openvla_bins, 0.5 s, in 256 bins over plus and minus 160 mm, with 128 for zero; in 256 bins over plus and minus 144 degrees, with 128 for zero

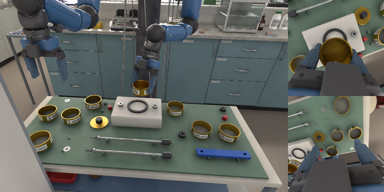R -314 -71 612, -2 83 56, -99 -9 9, 94. L -11 -37 779, -25 94 21, -83 -33 45, 76. Base. Camera 547, 2 -83 -56

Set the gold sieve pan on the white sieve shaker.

128 128 128 128 128 128 255 128 128 128 128 128 128 180 154 119 128
